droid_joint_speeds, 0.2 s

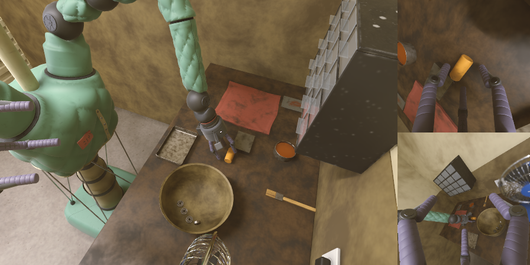R joints 37 -24 23 130 92 64 43, 438 -252 478, 83 55 -7, 54 -84 -12, 102. L joints 2 54 6 99 59 -19 80, 644 150 35, 48 -1 -88, -44 -87 -24, 62. Torso joints 357. Camera 727 -358 767, -22 58 -78, 92 38 2

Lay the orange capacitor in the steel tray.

[0.00, 0.00, 0.00, 0.00, 0.00, 0.00, 0.00, 0.00, 0.02, 0.09, 0.00, -0.10, 0.00, 0.01, -0.02, 0.39, 0.000]
